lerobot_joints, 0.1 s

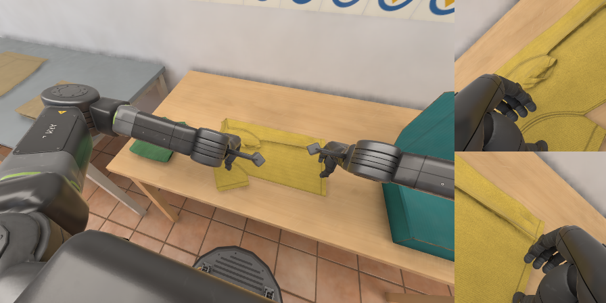R joints 91 48 -106 121 -139 69 -94, 462 -165 75, 0 0 -100, 100 0 0, 41, tips 15 19 124, 21 75 126, 4 75 125, -13 75 122, -28 77 109. L joints 81 44 -98 132 35 -85 93, 398 119 76, 1 0 -100, -100 0 -1, 41, tips 15 -19 125, 21 -75 125, 4 -75 125, -12 -76 121, -27 -77 109. Torso joints 283. Base. Head 18 51. Camera 87 24 564, 56 20 -80, 32 -95 -2
{"right_j1.pos": 91.1, "right_j2.pos": 48.3, "right_j3.pos": -106.4, "right_j4.pos": 120.7, "right_j5.pos": -138.9, "right_j6.pos": 68.6, "right_j7.pos": -93.6, "right_grip.pos": 42, "right_thumb_x.pos": 14.9, "right_thumb_y.pos": 19.0, "right_thumb_z.pos": 124.3, "right_index_x.pos": 21.1, "right_index_y.pos": 74.7, "right_index_z.pos": 125.7, "right_middle_x.pos": 3.8, "right_middle_y.pos": 74.8, "right_middle_z.pos": 125.5, "right_ring_x.pos": -12.6, "right_ring_y.pos": 75.1, "right_ring_z.pos": 122.0, "right_little_x.pos": -27.8, "right_little_y.pos": 77.3, "right_little_z.pos": 109.1, "left_j1.pos": 81.1, "left_j2.pos": 43.6, "left_j3.pos": -97.9, "left_j4.pos": 131.7, "left_j5.pos": 35.2, "left_j6.pos": -84.8, "left_j7.pos": 93.2, "left_grip.pos": 43, "left_thumb_x.pos": 14.9, "left_thumb_y.pos": -19.1, "left_thumb_z.pos": 124.6, "left_index_x.pos": 21.0, "left_index_y.pos": -74.7, "left_index_z.pos": 125.4, "left_middle_x.pos": 3.9, "left_middle_y.pos": -75.2, "left_middle_z.pos": 125.2, "left_ring_x.pos": -12.3, "left_ring_y.pos": -75.6, "left_ring_z.pos": 121.3, "left_little_x.pos": -27.5, "left_little_y.pos": -77.0, "left_little_z.pos": 108.8, "t1.pos": 282.7, "forward.pos": 0.0, "left.pos": 0.0, "turn_left.pos": 0.0, "pan.pos": 18.5, "tilt.pos": 50.9}

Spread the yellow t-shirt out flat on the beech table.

{"right_j1.pos": 89.5, "right_j2.pos": 49.0, "right_j3.pos": -107.3, "right_j4.pos": 123.1, "right_j5.pos": -141.5, "right_j6.pos": 69.6, "right_j7.pos": -91.5, "right_grip.pos": 43, "right_thumb_x.pos": 15.1, "right_thumb_y.pos": 18.7, "right_thumb_z.pos": 124.4, "right_index_x.pos": 21.1, "right_index_y.pos": 74.8, "right_index_z.pos": 125.6, "right_middle_x.pos": 3.9, "right_middle_y.pos": 74.9, "right_middle_z.pos": 125.4, "right_ring_x.pos": -12.6, "right_ring_y.pos": 75.2, "right_ring_z.pos": 122.0, "right_little_x.pos": -27.8, "right_little_y.pos": 77.5, "right_little_z.pos": 109.1, "left_j1.pos": 78.9, "left_j2.pos": 43.9, "left_j3.pos": -99.6, "left_j4.pos": 135.4, "left_j5.pos": 31.7, "left_j6.pos": -87.2, "left_j7.pos": 96.3, "left_grip.pos": 43, "left_thumb_x.pos": 15.0, "left_thumb_y.pos": -18.8, "left_thumb_z.pos": 124.6, "left_index_x.pos": 21.0, "left_index_y.pos": -74.8, "left_index_z.pos": 125.4, "left_middle_x.pos": 3.9, "left_middle_y.pos": -75.3, "left_middle_z.pos": 125.2, "left_ring_x.pos": -12.2, "left_ring_y.pos": -76.1, "left_ring_z.pos": 121.3, "left_little_x.pos": -27.4, "left_little_y.pos": -77.2, "left_little_z.pos": 108.8, "t1.pos": 281.7, "forward.pos": 0.0, "left.pos": -0.1, "turn_left.pos": 0.0, "pan.pos": 18.5, "tilt.pos": 50.9}
